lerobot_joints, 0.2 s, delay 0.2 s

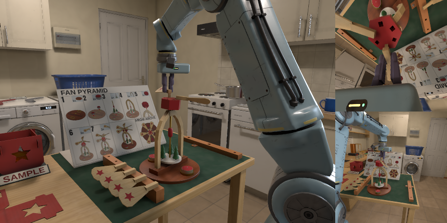R joints -17 20 -38 87 -14 92 -29, 533 -87 1139, 0 1 -100, 36 93 1, 11. Torso joints 486. Camera -37 407 1208, 74 -65 -19, -66 -75 1
{"j1.pos": -16.9, "j2.pos": 20.4, "j3.pos": -38.1, "j4.pos": 87.1, "j5.pos": -14.1, "j6.pos": 91.8, "j7.pos": -28.6, "grip.pos": 15, "t1.pos": 486.4}

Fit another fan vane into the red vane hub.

{"j1.pos": -17.2, "j2.pos": 20.8, "j3.pos": -37.9, "j4.pos": 88.5, "j5.pos": -12.8, "j6.pos": 89.5, "j7.pos": -27.6, "grip.pos": 10, "t1.pos": 486.4}
